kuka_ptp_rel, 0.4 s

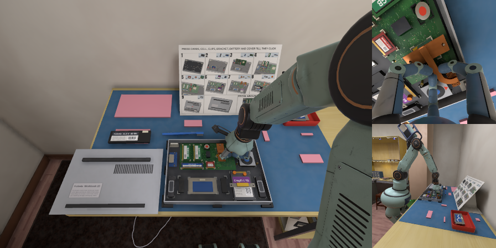R joints -3 20 124 6 22 55, 394 35 18, 9 5 -99, 53 -85 0, 9, tips 0 -12 130, 15 9 133, -8 2 130. Torso joints 230. Base. Head 0 52. Camera 50 210 648, 62 0 -79, 0 -100 0

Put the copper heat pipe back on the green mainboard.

PTP_REL {A1 0.05, A2 -0.34, A3 0.04, A4 -0.03, A5 0.28, A6 -0.01}
GRIP(25.7)
SET_thumb({thumb_x 0.0, thumb_y -9.5, thumb_z 1.2})
SET_index({index_x 8.0, index_y 5.1, index_z 0.8})
SET_middle({middle_x -11.8, middle_y 7.3, middle_z 1.7})
